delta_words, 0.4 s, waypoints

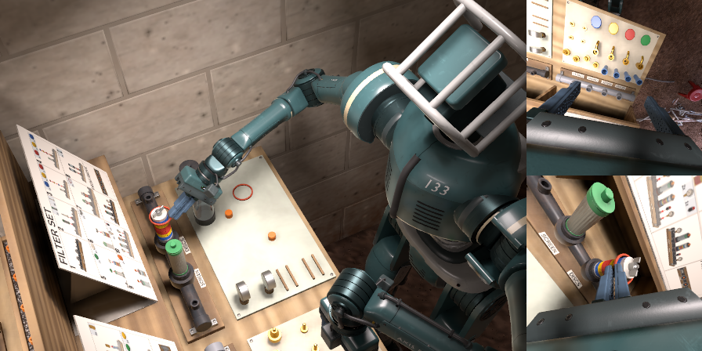R -292 1351 968, -68 61 -41, -65 -76 -5, 4. L 90 1117 491, 0 100 0, 48 0 -88, 110. Base. Camera 1530, -4 78 62, 100 5 0

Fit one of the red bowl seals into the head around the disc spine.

R right 1 down 35 near 1 tipnear 1 tipleft 4 open 2 B500500500
